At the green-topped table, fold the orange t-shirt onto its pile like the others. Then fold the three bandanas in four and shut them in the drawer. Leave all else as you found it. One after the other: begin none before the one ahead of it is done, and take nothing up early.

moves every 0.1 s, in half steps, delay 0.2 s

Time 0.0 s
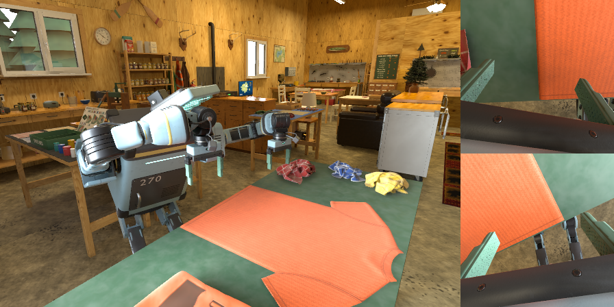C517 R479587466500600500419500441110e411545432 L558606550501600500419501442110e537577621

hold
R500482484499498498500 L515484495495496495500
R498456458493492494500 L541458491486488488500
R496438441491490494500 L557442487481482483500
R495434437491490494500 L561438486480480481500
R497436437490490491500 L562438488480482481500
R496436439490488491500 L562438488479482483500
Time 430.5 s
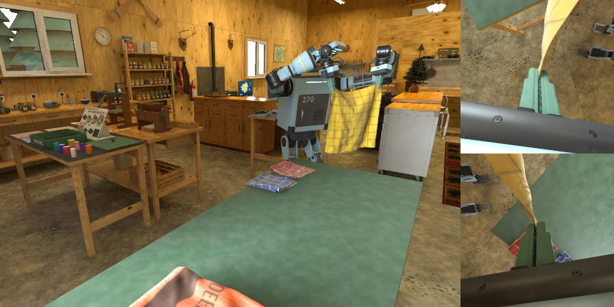C517 R646526646525596491534483407002e568510669 L726525675487596477467518593002e770510744

B477486510
B486491507
B494496504
B498498501
B499496502
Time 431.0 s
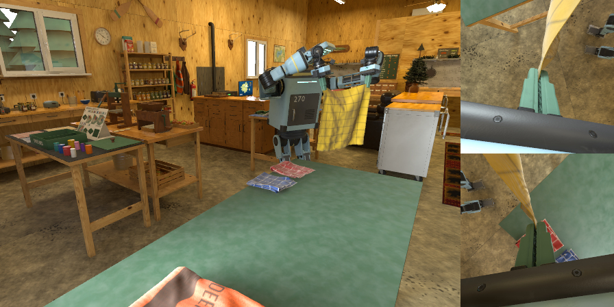C517 R640526654526596492537483409002e561511674 L719525686488596476464518591002e761510755

B497493504
B495489506
B493485507
B492482509
B491479511
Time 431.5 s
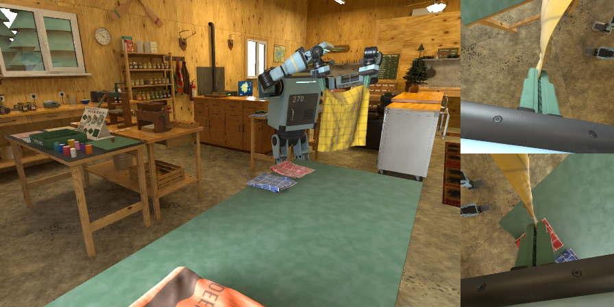C517 R638526654526596493538483409002e559510673 L717525686488596476462518591002e758510757

B490476513
B489473514
B489471515
B488469517
B487467518
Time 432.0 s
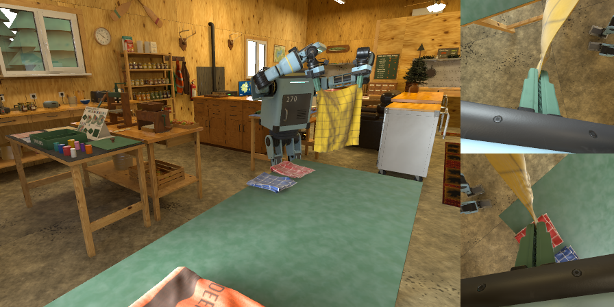C517 R630526654526596494542483411002e551510670 L707525690489596476458518589002e746510763

B486466518
B485464519
B485463520
B485462520
B484461520
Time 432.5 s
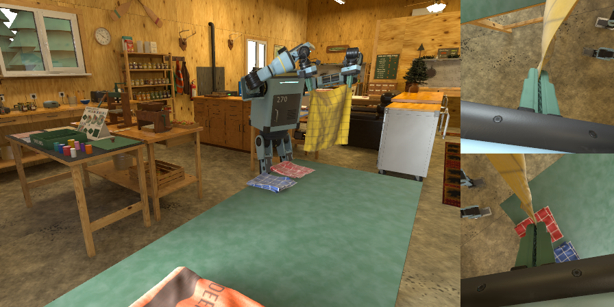C517 R619526654526596496549483414002e539510664 L693525695491596475452518586002e727510770

B484461521
B485461521
B485462520
B485463520
B485464519
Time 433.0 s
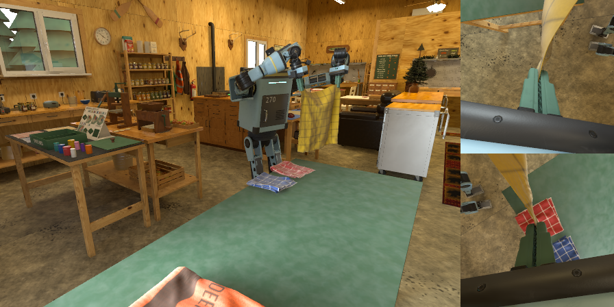C517 R604526652527596498556483419002e522510655 L674525700493596474445518581002e699510778

B486465518
B486467518
B487469517
B488471515
B489473514
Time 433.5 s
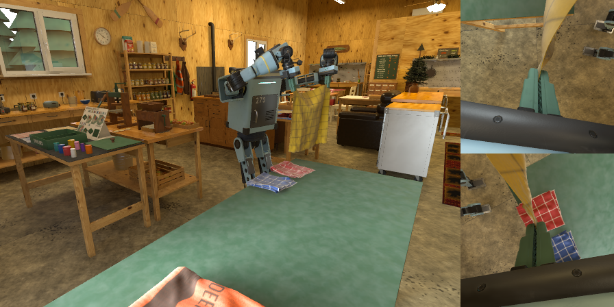C517 R593526650527596500561483423002e513510649 L661525703495596474440518578002e683510781

B490476513
B492479511
B493482510
B494485508
B495488506
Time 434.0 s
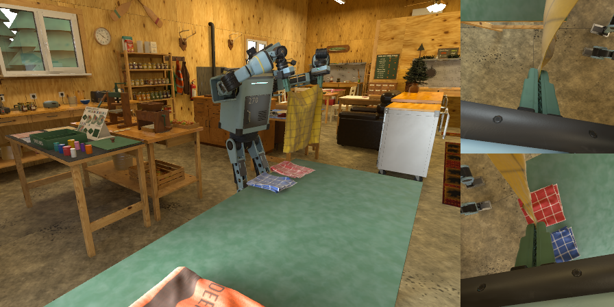C517 R585526648527596501565483426002e505510642 L650525704496596474436518575002e667510784

B496492504
B498495503
hold
B500499500
B500498500
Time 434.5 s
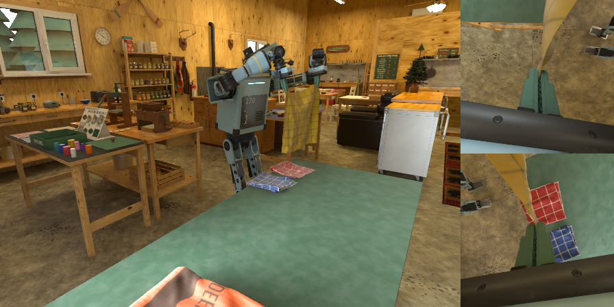C517 R582526648527596502566483427002e501510640 L646525704497596474434518573002e661510784

B501496500
B501494501
B501492501
B501490501
B501489501
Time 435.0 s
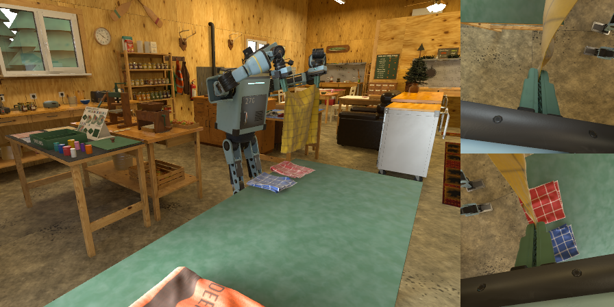C517 R582526646527596502566483427002e500510638 L645525703497596474434518573002e660510783

B501488502
B502486502
B502484502
B502483502
B502482502
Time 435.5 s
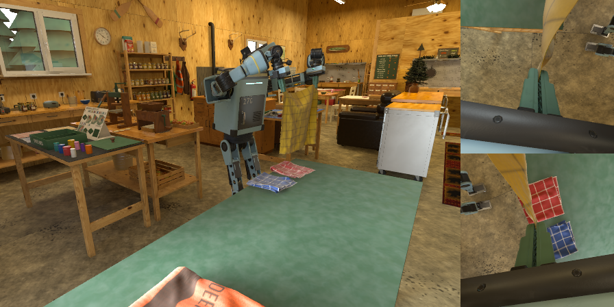C517 R578526641527596502567483427002e497510633 L641525698497596473434518573002e655510779

B502480502
B503479502
B503477503
B503476503
B503475503
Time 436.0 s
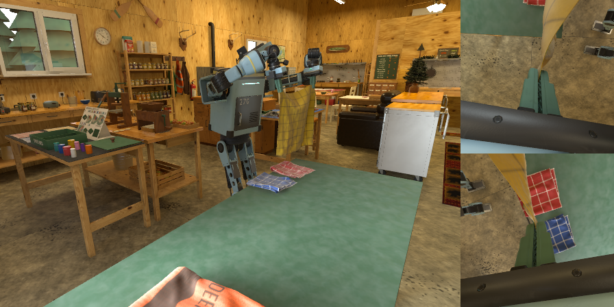C517 R572526633527596502567483428002e491510625 L634525691497596473433518572002e648510772

B503474503
B504472503
B504471503
B504470504
B504469504
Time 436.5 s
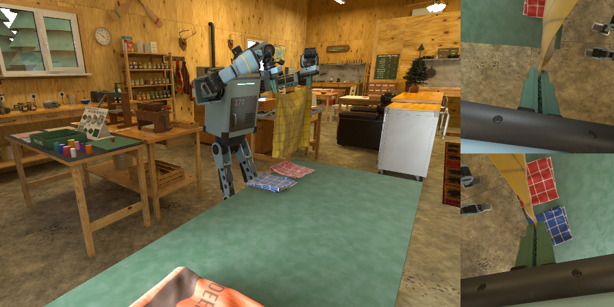C517 R564526623527596502568483429002e483510614 L625525681497596473432518572002e639510763

B504468504
B504467504
B504466504
B504465504
B504464504
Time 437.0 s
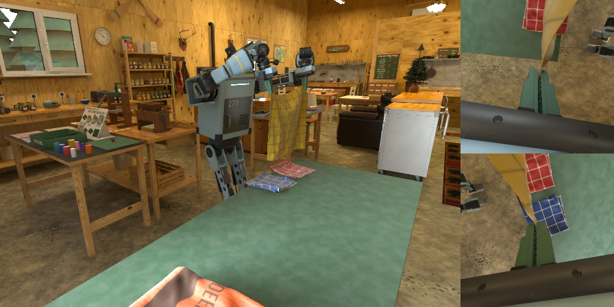C517 R554526610527596503569483430002e474510600 L615525669498596473431518570002e627510751

B505463504
B505463504
B505463504
B505462504
B505461505
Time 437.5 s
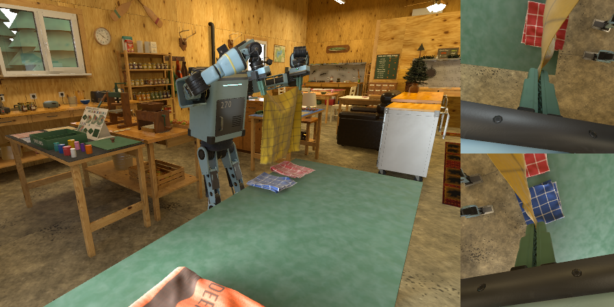C517 R543526594527596503570483431002e464510583 L603525655498596473430518569002e615510737

B505460505
B505460505
B505460504
B505460505
B505460505
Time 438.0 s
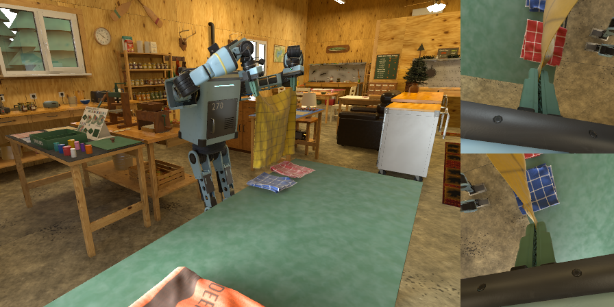C517 R532526578527596504571483432002e453510566 L591525639499596473429518568002e601510722

B505460505
B505459504
B505459504
B505459505
B505460505
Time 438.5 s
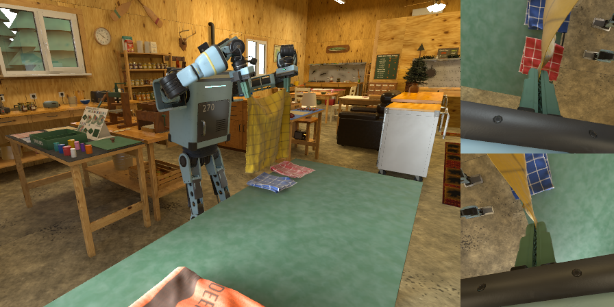C517 R521526561526596504573483433002e442510547 L579525623499596473428518567002e587510706

B505460505
B505460505
B505460505
B505461504
B505462504
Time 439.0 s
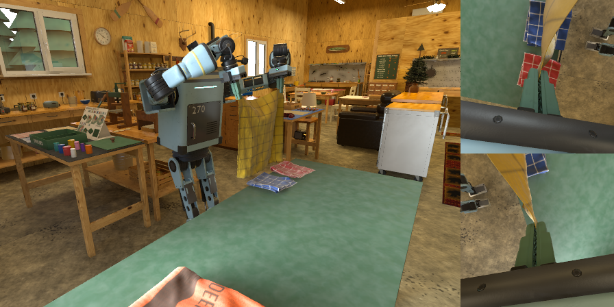C517 R510526544526596505574483435002e431510528 L567525607499596473427518566002e573510690

B505462504
B505462505
B505463505
B504464504
B504465504
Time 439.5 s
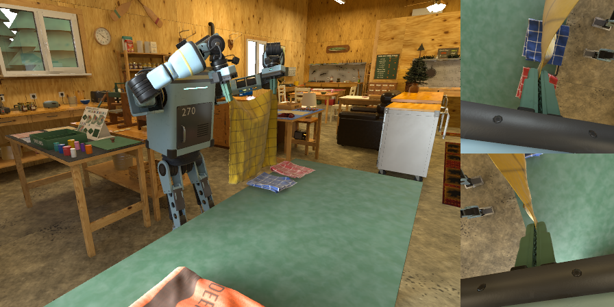C517 R500526527526596505575483436002e421510510 L555525592500596473425518564002e561510675

B504466504
B505467504
B504467504
B504468504
B504469503
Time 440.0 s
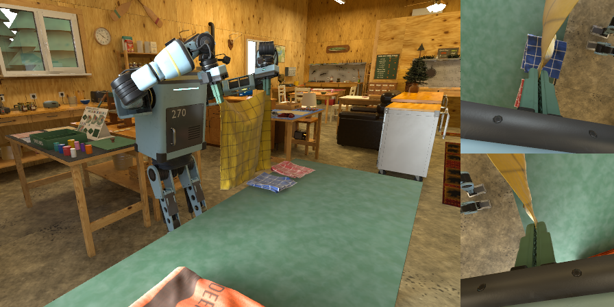C517 R491526512526596505576483437002e413510494 L546525577500596473424518563002e550510660

B504471503
B503472503
B503473503
B503474503
B503476503
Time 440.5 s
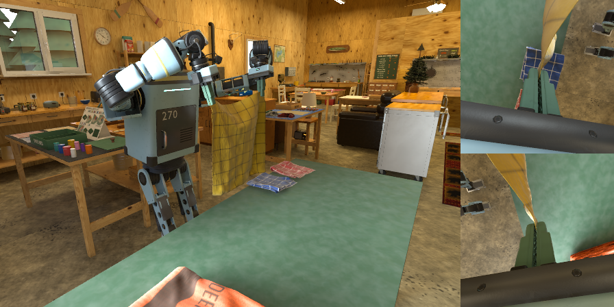C517 R484526499526596506577483438002e405510480 L537525565501596473424518562002e540510648

B503477503
B503478503
B503479502
B503481502
B502483502
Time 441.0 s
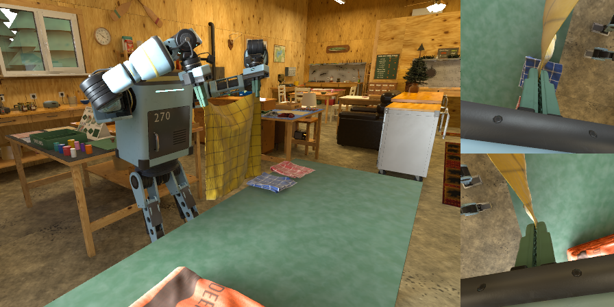C517 R478526488526596506577483439002e400510468 L531525555501596473423518561002e532510638

B502484502
B502485502
B501487502
B501489501
B501490501
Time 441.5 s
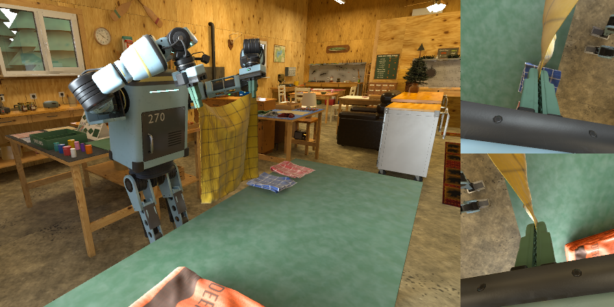C517 R474526481526596506578483440002e396510460 L526525548501596473423518561002e527510630

B501491501
B501493501
B501495500
B501497500
hold
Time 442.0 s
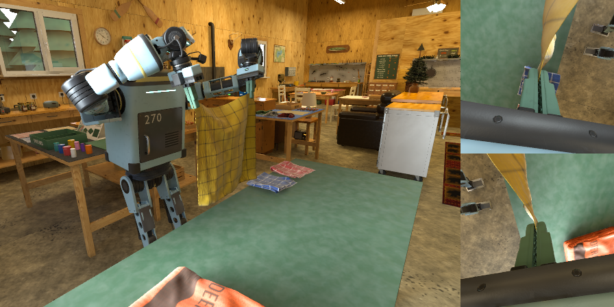C517 R472526477526596506578483440002e393510455 L524525544501596473422518560002e524510626

hold
hold
hold
hold
hold
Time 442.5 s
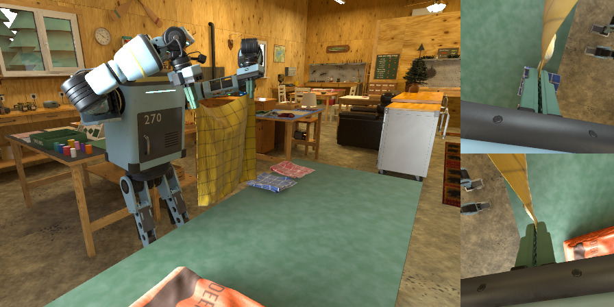C517 R472526477526596506578483440002e393510454 L524525544501596473422518560002e524510626

hold
hold
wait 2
R479504511503500503500 L480504514503500503500
R459512523504500507500 L462512528504500507500
R450516527506500510500e469500491 L457518533506500510500e502500527
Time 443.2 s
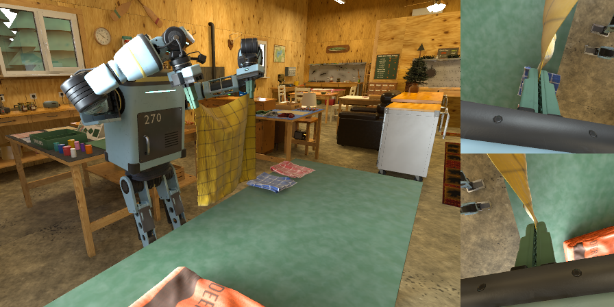C517 R471526477526596507578483440002e393510454 L523526544501596474422517560002e524510626

R451518525508500510500e465490492 L458520531508500510500e499492529
R453518524508500510500e467496492 L458520531508500510500e498496524
R453520524508500510500 L458522531508500510500e501506521
R455520526508500510500 L460522529508500510500e502510519
R457522525506500510500 L462524528508500510500
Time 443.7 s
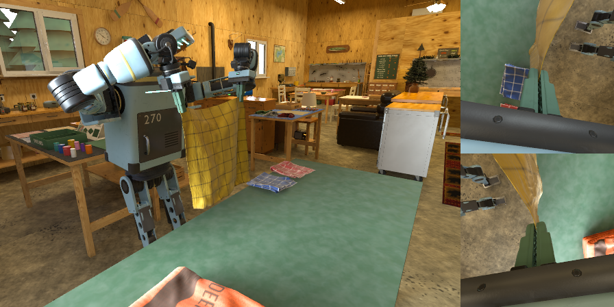C517 R458531484518598512579493439002e385510452 L512530553493598479421507561002e524510632

R472530516 L475530519
R488544507 L490544508
R498550501502500500500 L498552501500500502500
R498552500 L498552501
R498552501 L498550501
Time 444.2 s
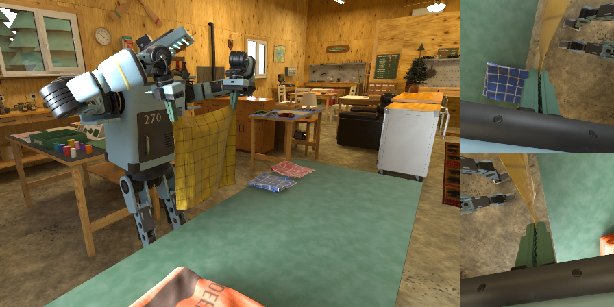C517 R451540489513598516579499438002e380515450 L505540558488598484421501562002e525514636

R495550503 L497550503
R497550503 L497550503
R502548500e492516498 L500548500
R520534484 L520536484
R538520470 L540522469e503504478
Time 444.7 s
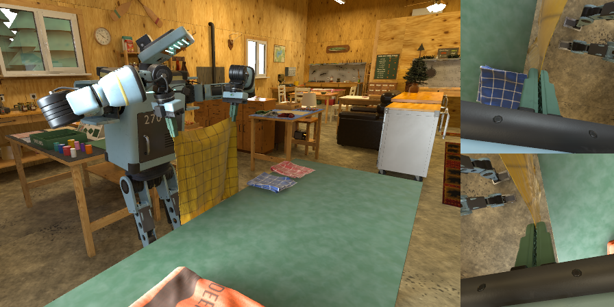C517 R450555489513598516579500438002e376523449 L504555558488598483421501562002e525523640

R548516462 L549514460e503498472
R551516461 L551514461
R551514461 L548514462
R550516463 L548516464
R550520465499500498500 L548520462499500498500
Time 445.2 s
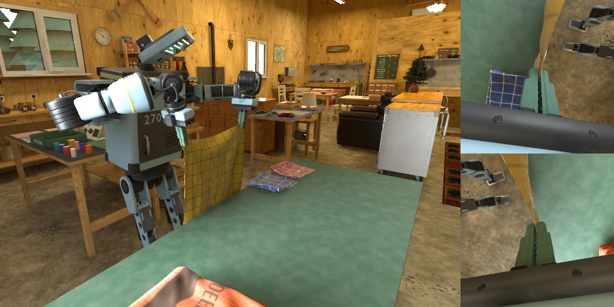C517 R461560480513598516579500438002e382525450 L515560550487598483421500562002e526524634

R550526463497500495500 L551526461497500495500
R548528462495500495500 L549528460495500495500
R548528462495500495500 L548526462495498495500
R550528463495500495500 L550528465497498495500
R550528463497500495500 L548530462497500495500
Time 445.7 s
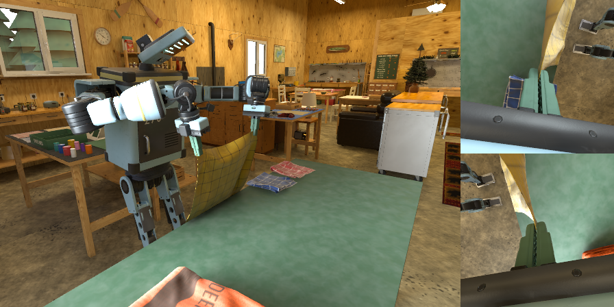C517 R475566470515598514579496439002e391528452 L529566539490598481421504562002e525527625

R550526463497500495500 L549528460495500495500
R548528462495500495500 L548526462495500495500
R545528466494500492500 L548528464494500492500
R543528467492500490500 L543528465492498490500
R543528467493500488500 L543528467493498488500
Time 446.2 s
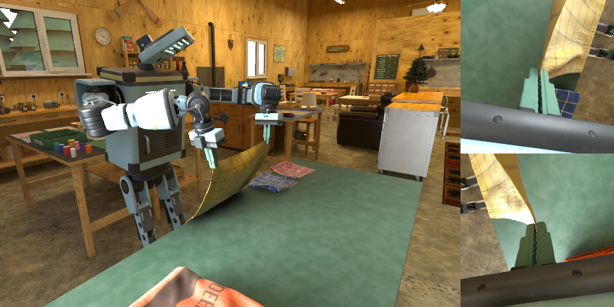C517 R488574459520597511579491439002e400531456 L542574529494597478422509562002e524530615

R543528467492500490500 L543526467493500488500
R543528467492500490500 L543528467492500490500
R545526468492500490500 L541528467492500490500
R543526467490500489500 L543528467490500489500
R540526471492500490500 L540524471492498490500
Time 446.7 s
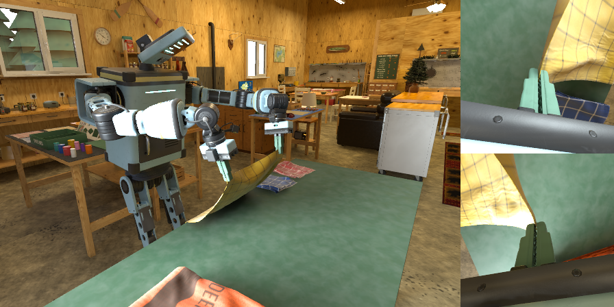C517 R501583449529596504577479440002e409535461 L555583518504596471423522560002e521534604

R525516481496502493500 L525516481496498493500
R508504494
hold
hold
hold
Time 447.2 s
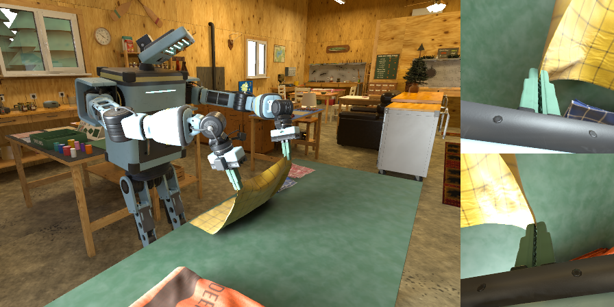C517 R506586445534594500575472441002e413537464 L561586514509594467424528559002e519536600

hold
hold
hold
hold
hold
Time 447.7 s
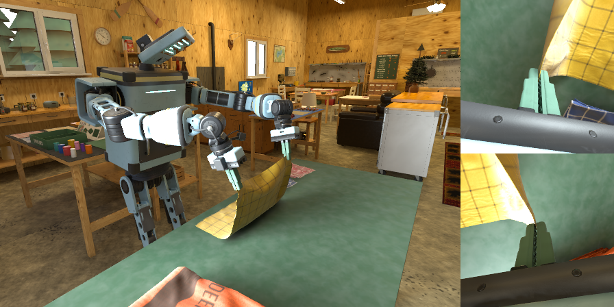C517 R506586445534594500576473440002e413537464 L561586514509594467424528559002e519536600

hold
hold
hold
hold
hold
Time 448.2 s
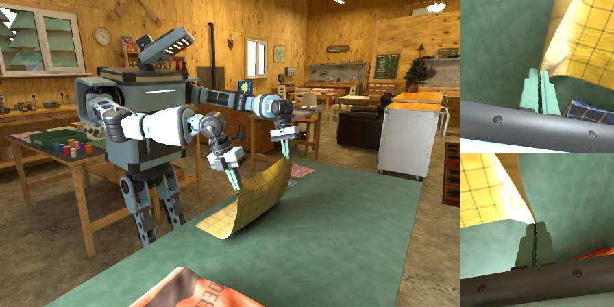C517 R506586445534594500576473440002e413537464 L561586514509594467424528559002e519536600

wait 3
R499518504494500492500 L504520501496502493500
R499536506489502487500e467518482 L508540502491504487500
R496544507489504487500 L511548505489504485500
R498538508489504485500 L512542503490504483500e507522530
R498542508489504485500 L510546502492502484500
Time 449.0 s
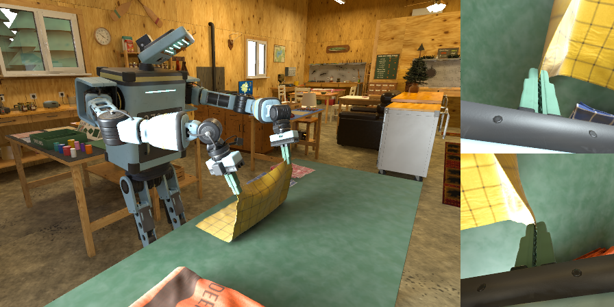C517 R506591446539592494573465441002e410539462 L562592515514592463427535559002e519539603

R496540507489504485500 L507544504491502486500
R487526513491502487500 L497528512491502487500
R476516523492500490500 L481516520490500489500
R471510526492500492500 L474510524492500490500
R469510525494500492500 L472510524494500492500
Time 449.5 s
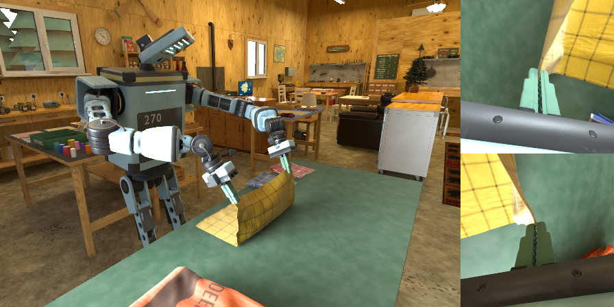C517 R503601450551584484566450444002e399546458 L562602517526585454435550556002e521546614

R467514527496500493500 L469514525495500495500
R466516529497500495500 L466516529495500497500
R466516531497500497500 L466516529497500497500
R464518528497500497500 L466518529497500497500
R469524525497500497500 L471522526497500495500
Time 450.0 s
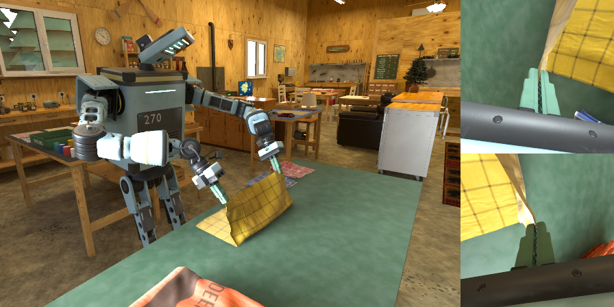C517 R494604457556581479563443446002e389550455 L553606525530581450437556554002e522549627

R474528521497500497500e480510497 L474526521
R477528519497500495500 L477528519499502498500e497508522
R477528519 L479528520497500497500
R476528521499500498500 L479528520497500497500
R476530521497500497500 L477530519497500495500
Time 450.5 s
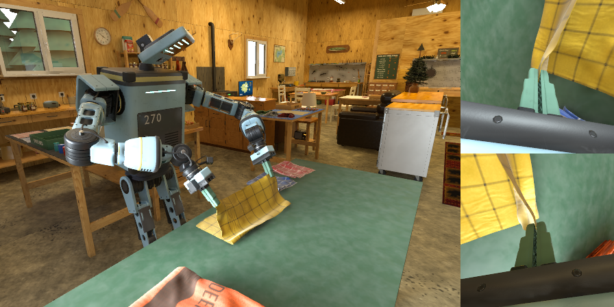C517 R487611463558578477561440448002e384552455 L546612530533579448439559553002e521552633

R477530519497500495500 L477528519497500495500
R477530519497500495500 L477528519497500497500
R476534521497500497500 L479532520497500495500
R476538521494502499500 L479536520499498496500
R477540519494504499500 L477540519499498496500
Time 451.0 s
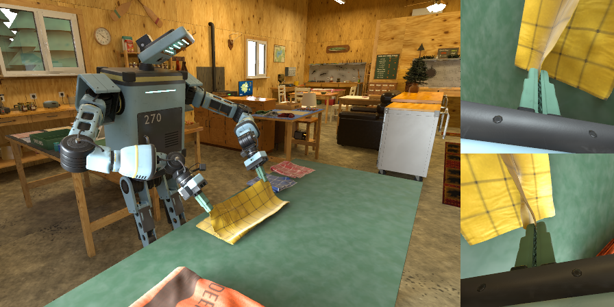C517 R481619469560576475559437449002e379558456 L540620536535576446441563551002e519557639

R476540521494502499500 L477538519498498493500
R476540521495502497500 L476540521498498493500
R477536519495502497500 L477536519499498496500
R487522513 L487522511
hold
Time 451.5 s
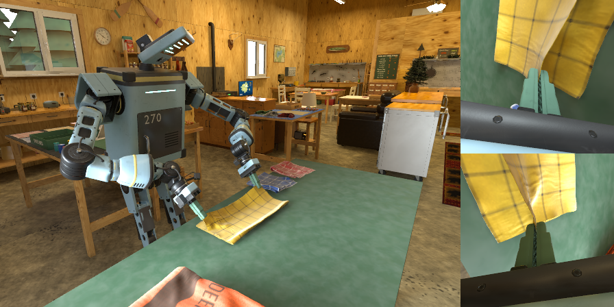C517 R474630474561573470556433451002e375566459 L534630541540574446444567549002e515564643

R500500498
hold
hold
hold
R498500501 L498500501
hold
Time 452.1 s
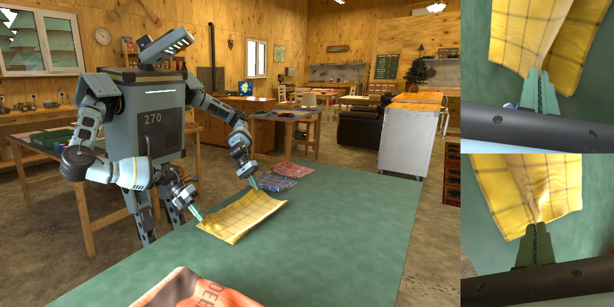C517 R473632475561573469556433452002e374568460 L533632542540574446444567549002e514566644

L498500501
hold
hold
hold
R490506508497502497500 L492506506497498495500
R482512514495502497500 L484512515496498493500
